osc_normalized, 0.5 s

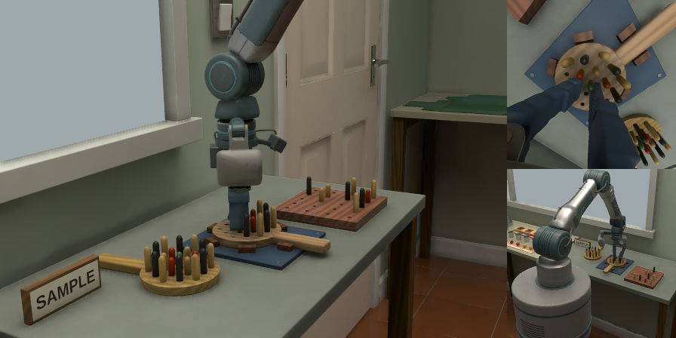R 640 -66 856, -1 1 -100, -43 90 2, 16. Base. Camera 235 839 1200, 37 -90 -25, -93 -38 -2

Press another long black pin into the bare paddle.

[-0.024, -0.133, 0.290, -0.001, -0.005, -0.027, 0.63, 0.000, 0.000, 0.000]
